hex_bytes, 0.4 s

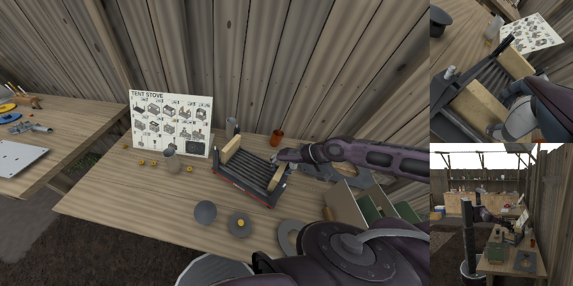R 245 456 302, 3 100 3, -81 0 58, 33, tips 13 17 105, 20 62 106, 5 62 105, -8 33 55, -18 32 50. Base. Head -22 46. Camera 1307, 0 72 70, 100 0 0

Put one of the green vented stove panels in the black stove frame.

82D89A5E37738376B6BD88018038008017F98008007F6800800800800800800800800800800800800
